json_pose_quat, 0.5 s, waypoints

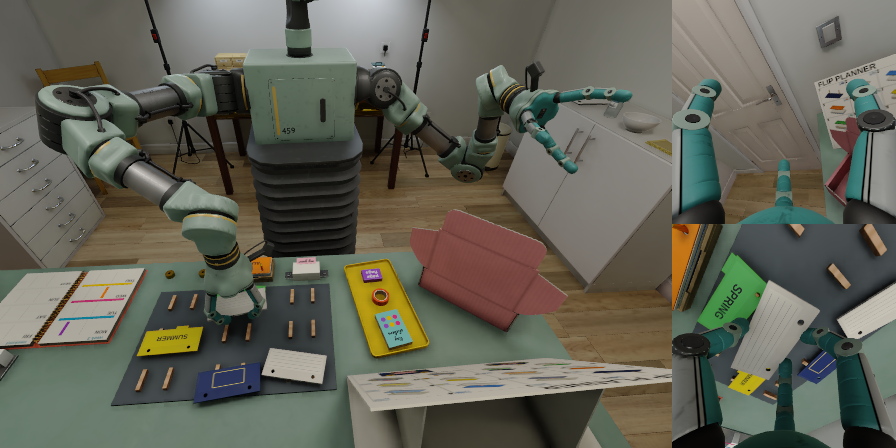R 511 -164 76, 0 0 -100, 99 11 0, 57, tips 0 -51 146, 23 16 148, -25 17 148. L 438 488 394, 98 17 -7, 17 -98 7, 142, tips 0 82 147, 71 -41 147, -71 -41 147. Base. Camera 914 -15 627, -76 10 -64, 12 99 1
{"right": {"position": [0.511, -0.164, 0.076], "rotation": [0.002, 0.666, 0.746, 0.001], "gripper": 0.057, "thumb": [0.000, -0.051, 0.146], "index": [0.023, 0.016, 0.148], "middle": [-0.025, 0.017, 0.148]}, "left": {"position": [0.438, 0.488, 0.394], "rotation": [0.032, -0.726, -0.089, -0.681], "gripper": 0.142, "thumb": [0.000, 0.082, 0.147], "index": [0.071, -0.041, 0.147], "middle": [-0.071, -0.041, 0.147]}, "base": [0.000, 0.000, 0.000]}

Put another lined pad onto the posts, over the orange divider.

{"right": {"position": [0.386, -0.168, 0.073], "rotation": [0.008, 0.722, 0.692, 0.004], "gripper": 0.043, "thumb": [0.000, -0.039, 0.145], "index": [0.016, 0.007, 0.145], "middle": [-0.021, 0.012, 0.146]}, "left": {"rotation": [0.032, -0.727, -0.089, -0.681]}}
